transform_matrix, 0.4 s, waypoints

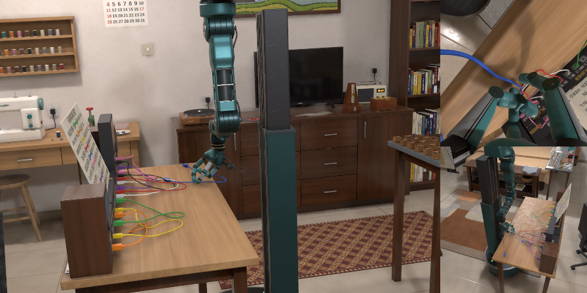R 189 -154 12, 61 28 -74, 67 31 67, 29, tips 0 29 107, 17 10 152, -17 10 153. Base. Camera 183 1848 628, -4 -97 -23, -100 6 -5
matrix: -0.422 0.674 0.607 0.189 0.907 0.313 0.283 -0.154 0.001 0.669 -0.743 0.012; gripper: 0.029; thumb: 0.000 0.029 0.107; index: 0.017 0.010 0.152; middle: -0.017 0.010 0.153
base: 0.000 0.000 0.000

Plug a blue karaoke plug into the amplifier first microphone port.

matrix: -0.422 0.674 0.607 0.191 0.907 0.313 0.283 -0.155 0.001 0.669 -0.743 0.012
